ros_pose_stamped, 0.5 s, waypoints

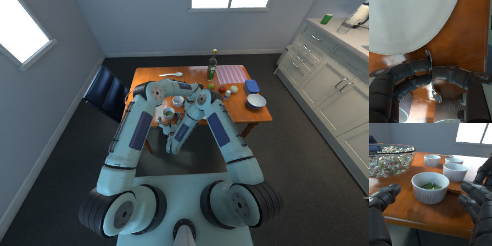R 633 84 795, 97 14 -21, 14 -99 0, 121, tips 0 -72 177, 15 71 178, -15 71 178. L 700 -51 755, 14 13 -98, -96 24 -11, 1, tips 0 13 157, 15 -10 161, -15 -10 160. Camera 42 -3 1575, 56 -3 -82, -5 -100 0
right_pose: {position: {x: 0.6329, y: 0.0842, z: 0.7950}, orientation: {x: -0.776, y: -0.055, z: -0.627, w: 0.044}}
right_gripper: {position: 0.1210}
right_thumb: {thumb_x: 0.0000, thumb_y: -0.0724, thumb_z: 0.1770}
right_index: {index_x: 0.0152, index_y: 0.0711, index_z: 0.1782}
right_middle: {middle_x: -0.0152, middle_y: 0.0711, middle_z: 0.1782}
left_pose: {position: {x: 0.6997, y: -0.0511, z: 0.7555}, orientation: {x: -0.616, y: 0.781, z: 0.007, w: 0.097}}
left_gripper: {position: 0.0006}
left_thumb: {thumb_x: 0.0000, thumb_y: 0.0133, thumb_z: 0.1575}
left_index: {index_x: 0.0152, index_y: -0.0098, index_z: 0.1605}
left_middle: {middle_x: -0.0152, middle_y: -0.0098, middle_z: 0.1605}

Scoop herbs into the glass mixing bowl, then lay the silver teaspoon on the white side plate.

right_pose: {position: {x: 0.6328, y: 0.0844, z: 0.7950}, orientation: {x: -0.779, y: -0.057, z: -0.623, w: 0.045}}
right_gripper: {position: 0.1215}
right_thumb: {thumb_x: 0.0000, thumb_y: -0.0727, thumb_z: 0.1770}
right_index: {index_x: 0.0152, index_y: 0.0714, index_z: 0.1782}
right_middle: {middle_x: -0.0152, middle_y: 0.0714, middle_z: 0.1782}
left_pose: {position: {x: 0.6998, y: -0.0512, z: 0.7554}, orientation: {x: -0.616, y: 0.782, z: 0.005, w: 0.096}}
left_gripper: {position: 0.0228}
left_thumb: {thumb_x: 0.0000, thumb_y: 0.0233, thumb_z: 0.1585}
left_index: {index_x: 0.0152, index_y: -0.0220, index_z: 0.1605}
left_middle: {middle_x: -0.0152, middle_y: -0.0217, middle_z: 0.1604}
